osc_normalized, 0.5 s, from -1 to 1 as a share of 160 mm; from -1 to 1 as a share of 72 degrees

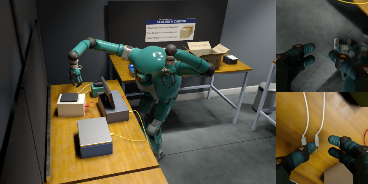R 592 -312 113, -2 0 -100, -19 98 0, 20, tips 0 -19 145, 12 18 147, -12 18 147. L 357 367 278, 1 1 -100, 1 -100 -1, 22, tips 0 20 145, 12 -19 147, -12 -19 147. Base. Camera 1648 1185 1050, -67 -56 -48, -65 76 4

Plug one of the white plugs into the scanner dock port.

[0.179, -0.057, -0.265, -0.007, 0.004, -0.009, 0.68, 0.000, 0.000, 0.000, 0.000, 0.000, 0.000, 0.000, 0.000, 0.000, 0.000, 0.000, 0.000, 0.000, 0.000, 0.000, 0.64, 0.000, 0.000, 0.000, 0.000, 0.000, 0.000, 0.000, 0.000, 0.000, 0.000, 0.000, 0.000]
